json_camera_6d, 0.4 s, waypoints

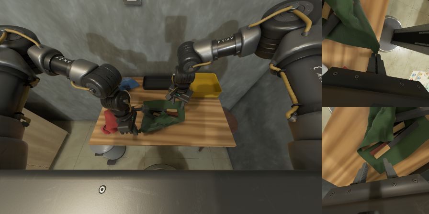R 95 -14 617, 0 57 82, -84 -44 31, 44. L -121 121 526, 17 70 69, -2 71 -71, 3. Base. Head 0 55. Camera 601, 0 -57 -82
{"right": {"position": [0.095, -0.014, 0.617], "rotation": [-0.538, 0.689, -0.485, -0.843, -0.441, 0.309], "gripper": 0.044}, "left": {"position": [-0.121, 0.121, 0.526], "rotation": [0.985, -0.109, -0.132, -0.017, 0.706, -0.708], "gripper": 0.003}, "base": [0.000, 0.000, 0.000], "head": [0.001, 0.961]}

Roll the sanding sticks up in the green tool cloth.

{"right": {"position": [0.041, 0.011, 0.621], "rotation": [-0.349, 0.767, -0.538, -0.937, -0.284, 0.203], "gripper": 0.044}, "left": {"position": [-0.121, 0.121, 0.526], "rotation": [0.985, -0.109, -0.133, -0.017, 0.706, -0.708], "gripper": 0.006}, "base": [0.000, 0.000, 0.000], "head": [0.001, 0.961]}
